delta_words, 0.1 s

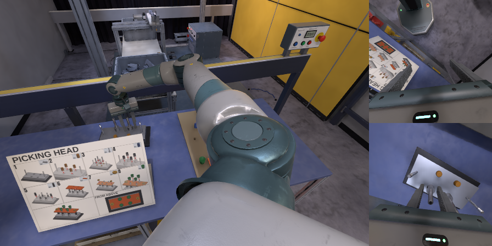R -290 661 635, 0 100 0, -91 0 -42, 44. L -464 352 -15, 0 100 0, -46 0 -89, 128. Base. Head -62 45. Camera 719, 0 70 71, 100 0 0

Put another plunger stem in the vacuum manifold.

R left 1 up 26 tipaway 0 L right 0 tipaway 0 B500500500
